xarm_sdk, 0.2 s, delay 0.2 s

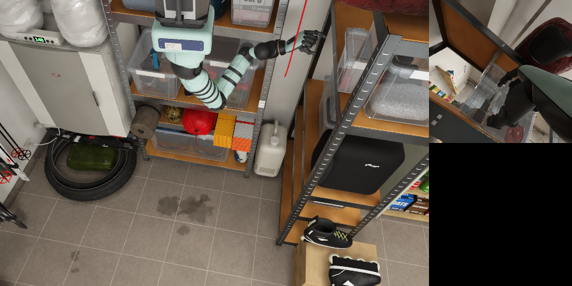R 296 -527 1446, -11 -96 -25, 1 -26 97, 47, tips 15 5 125, 24 89 126, 5 44 74, -11 40 66, -27 38 60. Base. Camera -903 -138 2341, 58 2 -81, 7 -100 3
arm.set_servo_cartesian([295.9, -526.7, 1446.1, 104.7, 2.3, -5.9])
arm.set_gripper_position(413)
arm.move_thumb(14.8, 4.6, 124.6)
arm.move_index(24.3, 89.0, 126.2)
arm.move_middle(5.0, 43.6, 74.4)
arm.move_ring(-11.3, 40.1, 66.1)
arm.move_little(-27.1, 37.7, 59.8)
base.move(0.0, 0.0, 0.0)

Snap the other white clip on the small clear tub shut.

arm.set_servo_cartesian([257.4, -482.9, 1347.9, 106.5, -0.1, 2.8])
arm.set_gripper_position(479)
arm.move_thumb(14.9, -0.7, 124.5)
arm.move_index(24.6, 92.5, 126.1)
arm.move_middle(5.0, 43.9, 74.8)
arm.move_ring(-11.3, 40.4, 66.5)
base.move(0.1, -0.2, 0.0)
